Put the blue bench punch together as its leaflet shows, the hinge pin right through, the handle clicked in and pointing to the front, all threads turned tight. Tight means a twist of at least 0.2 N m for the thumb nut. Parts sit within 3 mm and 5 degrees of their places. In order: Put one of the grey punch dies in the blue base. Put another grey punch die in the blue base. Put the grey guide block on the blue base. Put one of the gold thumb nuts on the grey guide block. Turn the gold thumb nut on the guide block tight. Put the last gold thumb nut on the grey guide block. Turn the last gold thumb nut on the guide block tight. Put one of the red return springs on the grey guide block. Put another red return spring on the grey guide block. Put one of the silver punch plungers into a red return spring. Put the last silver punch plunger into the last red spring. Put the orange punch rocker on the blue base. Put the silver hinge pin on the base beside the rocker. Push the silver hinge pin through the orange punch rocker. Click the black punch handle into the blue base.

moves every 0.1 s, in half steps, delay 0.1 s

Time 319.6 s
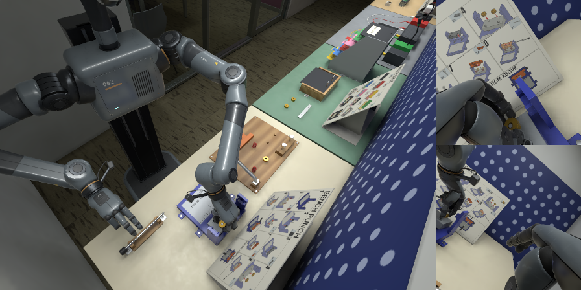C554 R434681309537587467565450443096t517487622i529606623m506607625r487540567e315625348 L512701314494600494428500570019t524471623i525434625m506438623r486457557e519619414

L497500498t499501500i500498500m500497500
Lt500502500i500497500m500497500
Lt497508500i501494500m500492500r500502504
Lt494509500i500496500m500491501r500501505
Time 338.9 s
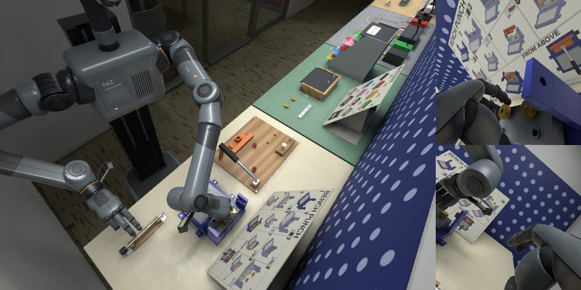C554 R434682309537587467565450442096t517487622i529606623m506607625r487540567e315625348 L512702324519595524402517511050t517497624i528404624m506456575r487460566e497622395

L479500510i499507501
R502500501 L481500518i499509501
R501498503 L488500533i499511501
R501496506 L499500542i499513501
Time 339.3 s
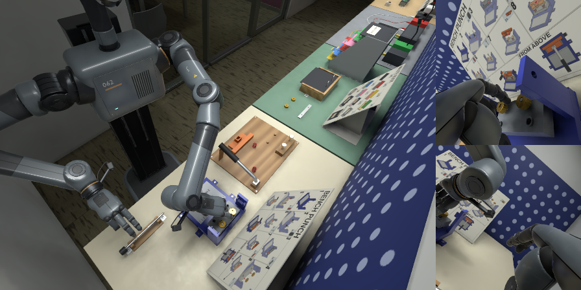C554 R434682308537587467565450442096t517487622i529606623m506607625r487540567e315625348 L507702325520595523402517514051t517497624i528402624m506456575r487460566e497622395

L510498550i499516501e530500517
R504496512 L525502550i499512501e530504520
L530500524i500502500
R502502497 L526502500i500496500
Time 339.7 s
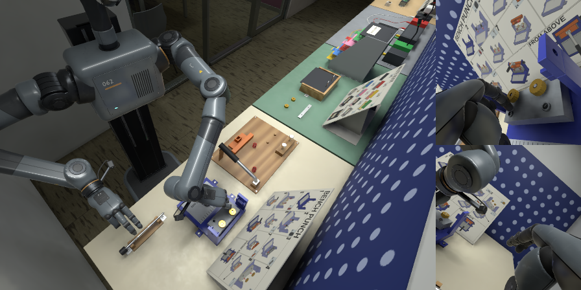C554 R435681310537587467565450443096t517487622i529606623m506607625r487540567e315626348 L510701334520595523402517512043t517497624i527418625m506456575r487460566e503620399

R494502491 L517502482i501493500
R491500496 L510500478
L504498469i501494500
R500500500 L496498462
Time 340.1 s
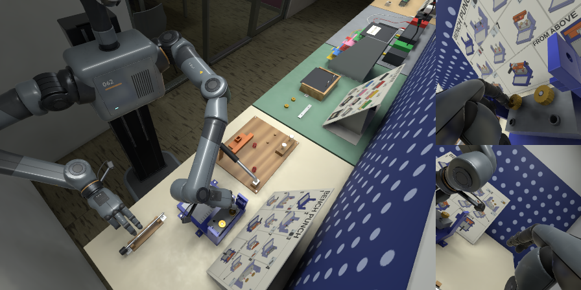C554 R434681310537587467565450443096t517487622i529606623m506607625r487540567e315625348 L515702331519595524402517510047t517497624i527411625m506456575r487460566e504621400

L486500462
L476500470
L472498484i500505501
R501498503 L472498499i499507501
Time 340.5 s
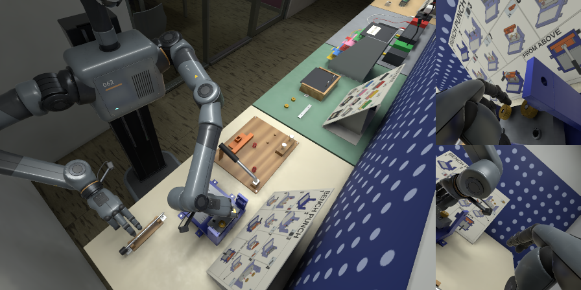C554 R434682309537587467565450442096t517487622i529606623m506607625r487540567e315625348 L512702324519595524402517511050t517497624i528405624m506456575r487460566e497623395

R503498502 L478500512i499508501
L481500521i499509500
R502500501 L490500534i499510500
R501498506 L498500544i499511500
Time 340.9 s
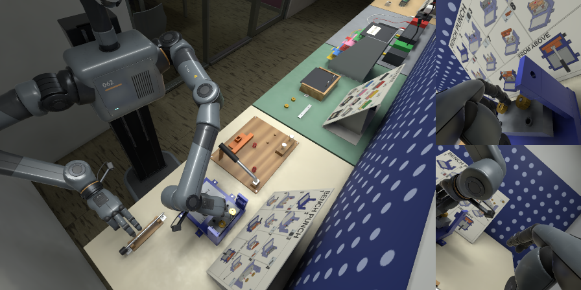C554 R434682308537587467565450442096t517487622i529606623m506607625r487540567e315625348 L507702325520595523402517514049t517497624i528407625m506456575r487460566e497622395

L512500544i499507500
L519500529i500500501
L523502513i500497501
R498502496 L523502498i500495500
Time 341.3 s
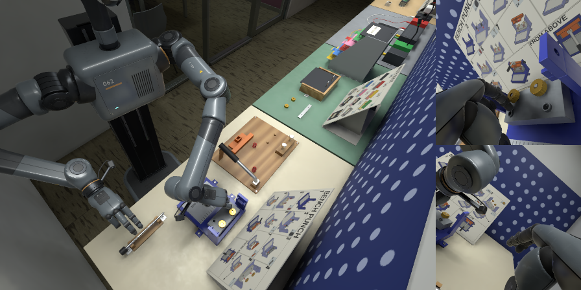C554 R435681310537587467565450443096t517487622i529606623m506607625r487540567e315625348 L510702333520595523402517512044t517497624i527417625m506456575r487460566e503620399

L520500487i501493500
L520502480i501491499
R501502498 L512502467i501489499
L502502461i501490499
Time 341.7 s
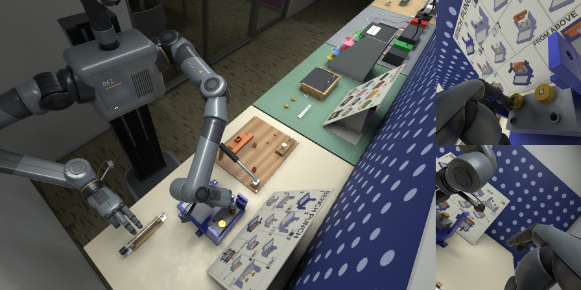C554 R434681310537587467565450443096t517487622i529606623m506607625r487540567e315625348 L514702333520595524402517510044t517497624i527417626m506456575r487460566e504621399

R497502493 L493500471
L492498487
Li500503500
R502498504 L501498503i500505501
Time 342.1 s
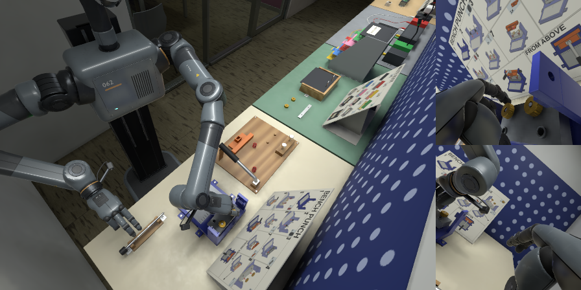C554 R434682309537587467565450442096t517487622i529606623m506607625r487540567e315625348 L514702327519595524402517511050t517497624i528404624m506456575r487460566e500622397

Li499507501
Li499508501
L496500499i499508501
L488500492i499509501
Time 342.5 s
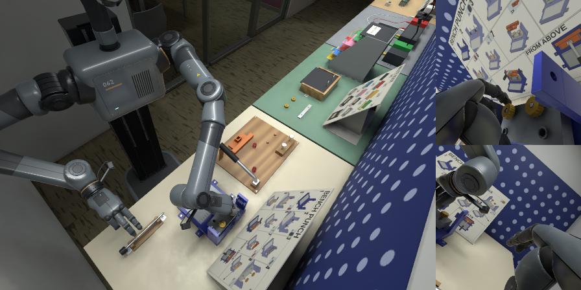C554 R434682309537587467565450442096t517487622i529606623m506607625r487540567e315625348 L514702327519595524402517511049t517497624i528406624m506456575r487460566e500622397

L481500485
L473500487i499510500
L468500494i499511500
L468500508i499513500
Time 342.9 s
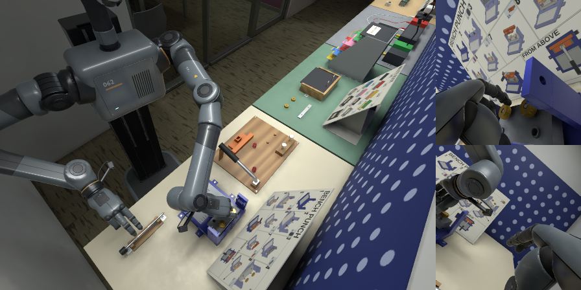C554 R434682309537587467565450443096t517487622i529606623m506607625r487540567e315625348 L512702325519595524402517511049t517497624i528406625m506456575r487460566e497623395

L476498522i499513501
L487498534
L499498535i500503500
R503500502 L510500528i501495500
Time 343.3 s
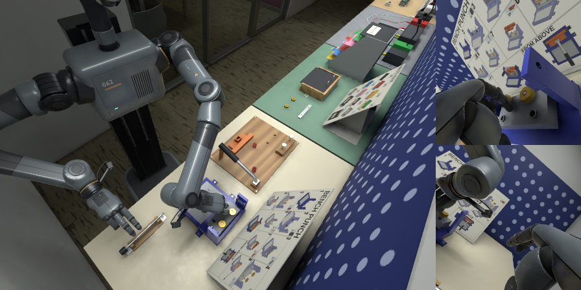C554 R434681309537587467565450443096t517487622i529606623m506607625r487540567e315625348 L507702329520595524402517512043t517497624i527419625m506456575r487460566e499622396

L516502520i501493500
L520502513i501493500
L527500506i501492500
L529500493i501490500
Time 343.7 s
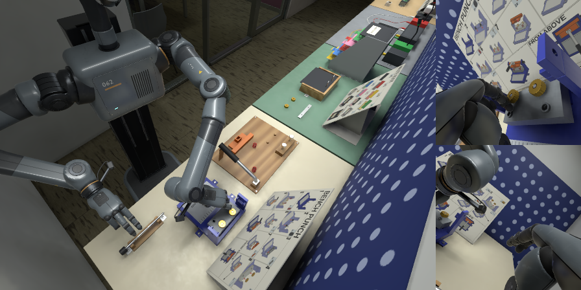C554 R434682309537587467565450443096t517487622i529606623m506607625r487540567e315625348 L510702333520595524402517512043t517497624i527418625m506456575r487460566e503620399

R503500499 L528502480i501488499
L518502466i501487499
L503502459i501490499
R496502495 L487502465
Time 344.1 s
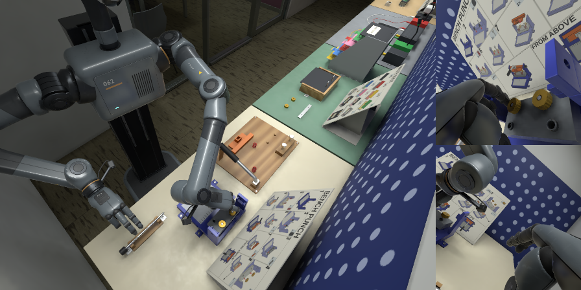C554 R435681310537587467565450443096t517487622i529606623m506607625r487540567e315625348 L515702329519595524402517511049t517497624i528406625m506456575r487460566e502621398

L479498474i500501500
L477498487i500503500
R502498504 L477498499i500505500
L479500510i499507501
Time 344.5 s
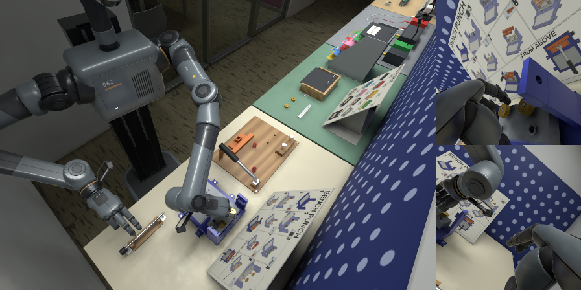C554 R434682309537587467565450442096t517487622i529606623m506607625r487540567e315625348 L511702324519595524402517512051t517497624i528402624m506456575r487460566e496623395

L480500520i499510501
R499498502 L487500530i499512501
L497500541i499513501
R502496508 L510498550i499515501e533498522
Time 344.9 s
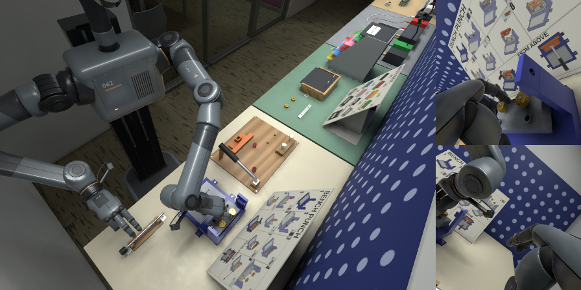C554 R434682308537587467565450442096t517487622i529606623m506607625r487540567e315625348 L506702325520595522403517515050t517497624i528403624m506456575r487460566e498621395

L525500545i499509501
R507498504 L529500521i500502501
R501502496 L526504500i500496500
R494502494 L517502485i501494500
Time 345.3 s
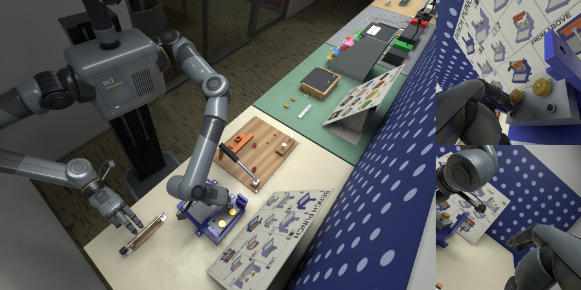C554 R435681310537587467565450443096t517487622i529606623m506607625r487540567e315626348 L512702333519595523402517512044t517497624i527417625m506456575r487460566e504620400

R494500498 L514500478
R497500501 L508500469i501492500
L503502463i501493499
L488500463
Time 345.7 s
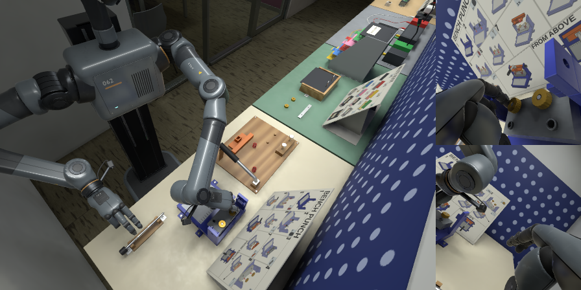C554 R434681310537587467565450443096t517487622i529606623m506607625r487540567e315625348 L514702331519595524402517510047t517497624i527410625m506456575r487460566e502622399

L479498470i500502500
L481496478i500504501
L490496486i500505501
R503498502 L501498496i500505501
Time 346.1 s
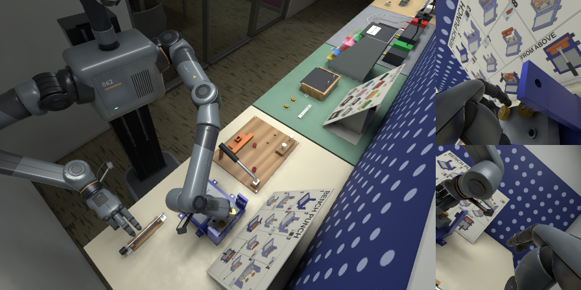C554 R433682309537587467565450442096t517487622i529606623m506607625r487540567e315625348 L511702323519595524402517511048t517497624i528408625m506456575r487460566e496623395

Li500502500
R504500501 L503500499
hold
hold
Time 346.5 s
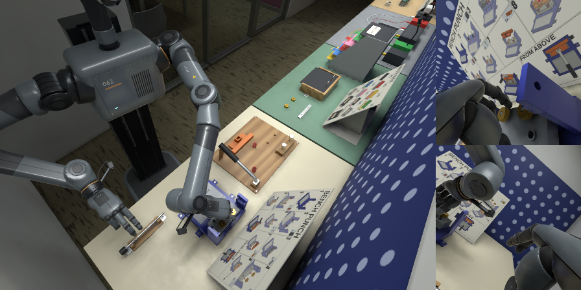C554 R434682309537587467565450443096t517487622i529606623m506607625r487540567e315626348 L512702323519595524402517512047t517497624i527411625m506456575r487460566e495623394

R499500502 L503482499
R497500501 L507466497499504504500
L519470500498512511500
R500500500 L530482505497520515500
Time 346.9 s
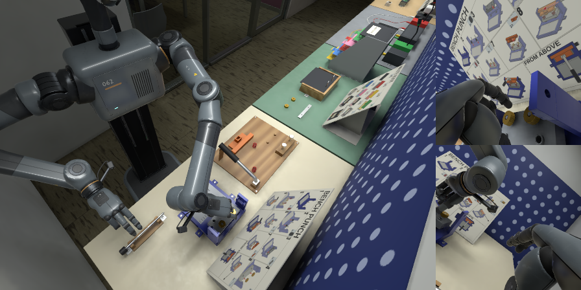C554 R434682309537587467565450443096t517487622i529606623m506607625r487540567e315625348 L512698322518595524402516513047t517497624i527411625m506456575r487460567e497621395

L534490510498522518500
L534492510498522518500
L528494509497518515500
L518496505498514511500
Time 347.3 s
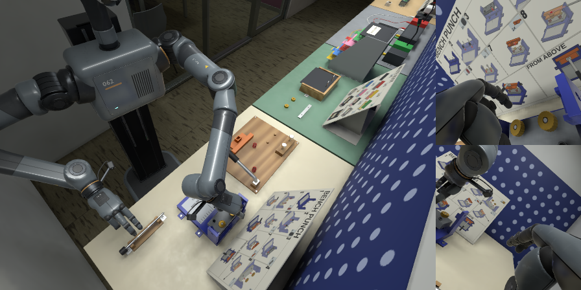C554 R434682309537587467565450443096t517487622i529606623m506607625r487540567e315625348 L520695324510598519404504529047t517497624i527411625m506456575r487460567e509616403

L509498501498508506500
hold
hold
hold
hold
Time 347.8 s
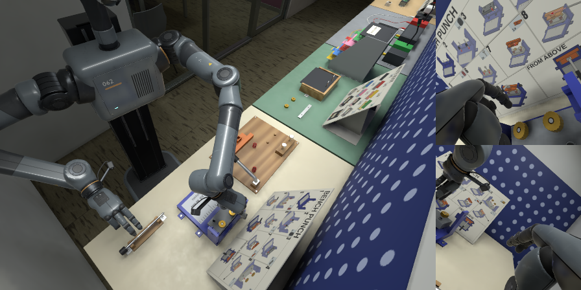C554 R434682309537587467565450443096t517487622i529606623m506607625r487540567e315625348 L521695324507598518406500534047t517497624i527411625m506456575r487460567e513616407

Lt500502500i500497500m500500503
Lt500507500i501494500m500499519
Lt500512500i501488500m500471543
Lt500512499i501489500m500445544
Lt500510498i501493499m500447527
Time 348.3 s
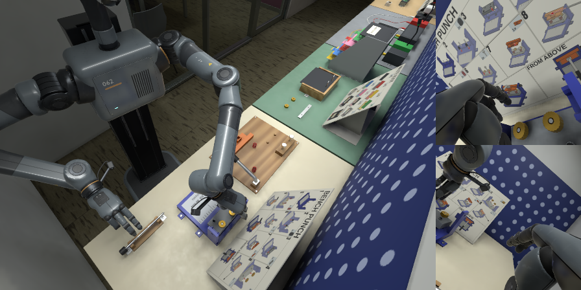C554 R434682309537587467565450443096t517487622i529606623m506607625r487540567e315625348 L521695324507598518406500534067t517506624i528401625m506444609r487460567e513616407

Li500495499m500466507
Lt500502499m500483499
hold
Lt500498501i499505501m500503500
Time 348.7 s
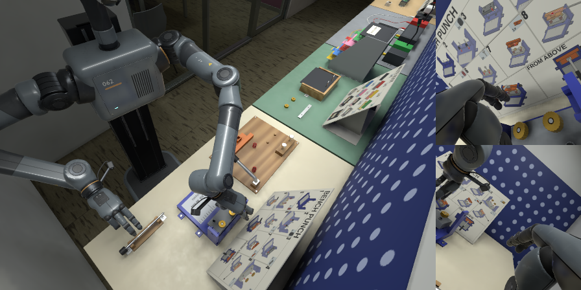C554 R434682309537587467565450443096t517487622i529606623m506607625r487540567e315625348 L521695324507598518406500534096t517513622i529395624m506396625r487460567e513616407

L499506502t500493502i499512501m500512500
L499514502502500501500t500487502i499515501m500513500
L500520500t500484501i499512500m500512500
L500518500t500488500i499512500m500512500
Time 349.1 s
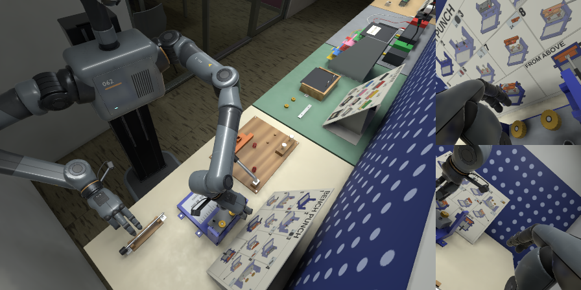C554 R434682309537587467565450443096t517487622i529606623m506607625r487540567e315625348 L521697325506598518406500534079t517503624i528408625m506407624r487460567e512616406

L499518502t500490500i499512500m500512500
L499516502t500489500i499512500m500512500
L502510501t500488500i499512500m500512500
Lt500490500i499512500m500512500
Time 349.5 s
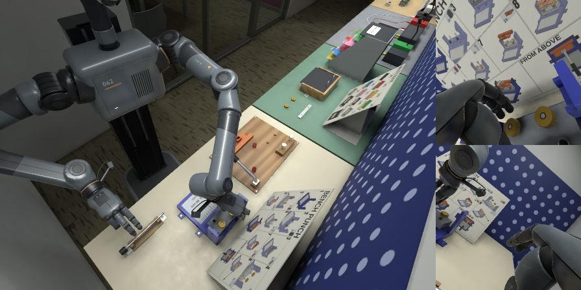C554 R434682309537587467565450443096t517487622i529606623m506607625r487540567e315625348 L521701325506598519406500534050t517489624i526423625m506421625r487460567e512619406

L500500500t500490500i499512500m500512500
Lt500490500m500511500
Lt500489500i499506500m500505500
Lt500495500i500502500m500501500
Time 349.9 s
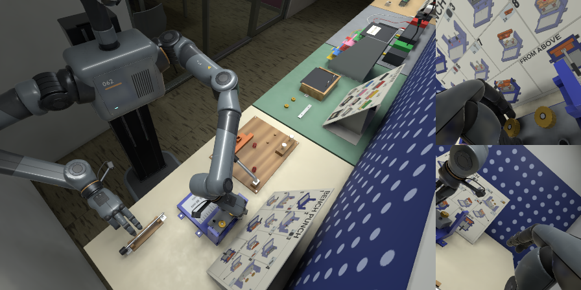C554 R434682309537587467565450443096t517487622i529606623m506607625r487540567e315625348 L521701325506598518406500534025t517476624i525434625m506435625r487460567e511619406

Lt501495498i500505498m500503498r500500499
Lt502485495i499511496m500509496r500500497
L499500502t503474490i499517494m500514494
Lt503474490m500513494r500500497
Lt502479493i499516496m500512496r500500497
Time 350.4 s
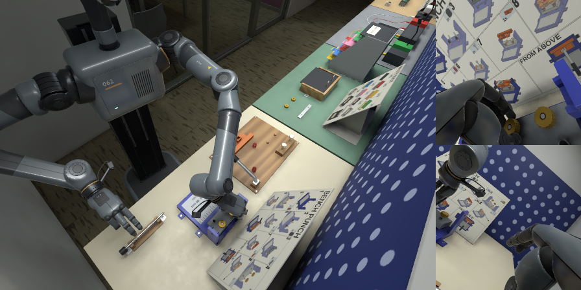C554 R434682309537587467565450443096t517487622i529606623m506607625r487540567e315625348 L521701325506598518406500534018t517471623i525436624m506437624r487460564e511619406

Lt501482494i499514496m500511496r500500497
Lr500500497
Lt502480493i499515495m500512495r500500497
Lt502478493i499516495
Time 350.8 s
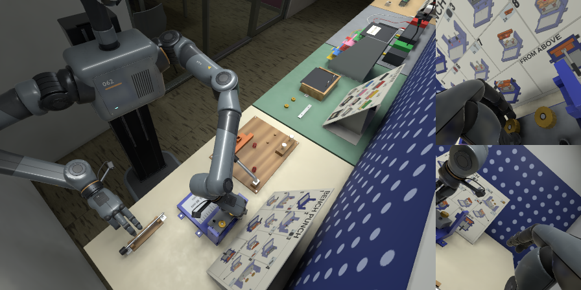C554 R434682309537587467565450443096t517487622i529606623m506607625r487540567e315625348 L521701325506598518406500534018t517471623i525436625m506438624r487460561e512619406

Lt502476491m500513494r500499498
Lt502477492m500512495
Lr500499499
Lt502479493i499515495r500499499
Lm500511495r500499499
Lt502480493i499514495r500499499
Lt502481494
Lm500510496
L497500501500502500500
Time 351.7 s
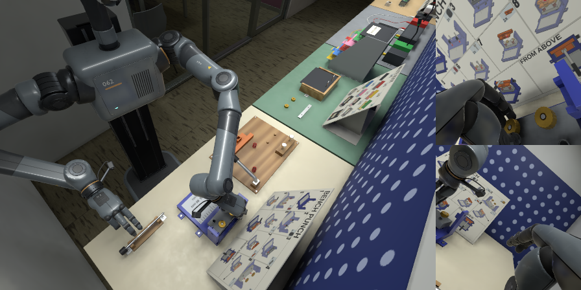C554 R434682309537587467565450443096t517487622i529606623m506607625r487540567e315625348 L522701325506598518406500534018t517472623i525437625m506438624r486458557e511619406

L496498502500516500500
L496498502501530503500
L496500502501544503500
L495500504500552500500t501480493m500511495
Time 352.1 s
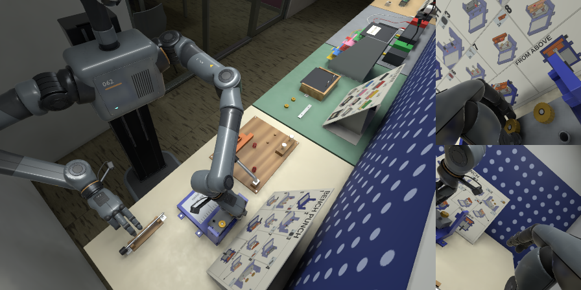C554 R434682309537587467565450443096t517487622i529606623m506607625r487540567e315625348 L521701325508598517412499547018t517472623i525437625m506438624r486458557e514618408

L495498504500558500500
L497498505500562500500
L497500505499564502500t501479493i499516495m500512495
L497498505499562502500
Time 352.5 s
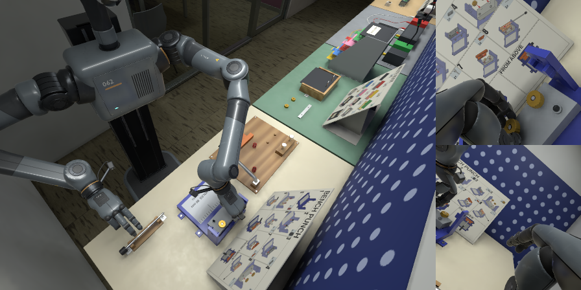C554 R434682309537587467565450443096t517487622i529606623m506607625r487540567e315625348 L521701325515598513436500577018t517471623i525436625m506438624r486458557e520615416

L497498505500560500500
L498500506500556500500
L498500506502548501500
L498500506502538501500
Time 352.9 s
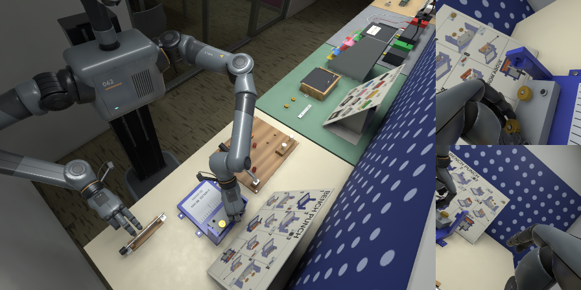C554 R434682309537587467565450442096t517487622i529606623m506607625r487540567e315625348 L521701325519598505474500597018t517471623i525437625m506438625r486458557e525615424

L499500504499522502500t502481494i499515495m500511495
hold
L499498504500502500500
hold
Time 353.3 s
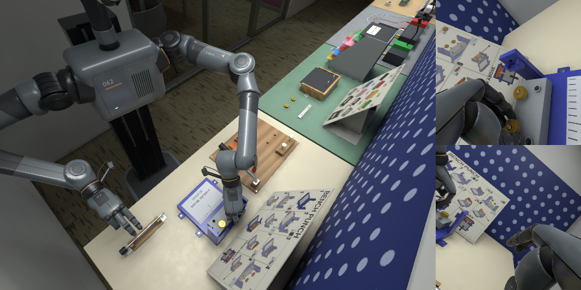C554 R434682309537587467565450442096t517487622i529606623m506607625r487540567e315625348 L521701325519598501492500600018t517472623i525436625m506438625r486458557e527616427

Lt501486496i499511497m500508497
Lt500495499i500504499m500503499
Lt500501500i500499500m500499500
Lt500501500i500499500m500499500
L499500502t500502500i500499500m500499500
Lt500503500i500499500m500499500
Lt500506500i501494499m500493499r500501502
